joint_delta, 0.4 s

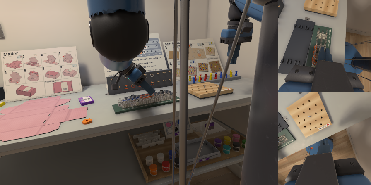R joints -5 -2 119 -1 -109 5, 435 -187 163, 14 0 -99, 0 -100 0, 2. L joints 15 -9 98 41 -88 -89, 412 153 66, 20 -63 -75, -96 -29 -1, 4. Torso joints 755. Base. Camera -223 172 250, 96 5 -28, 2 -100 -8

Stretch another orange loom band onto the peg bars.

R500501499500500500504 L506500476510519494503 B500500500
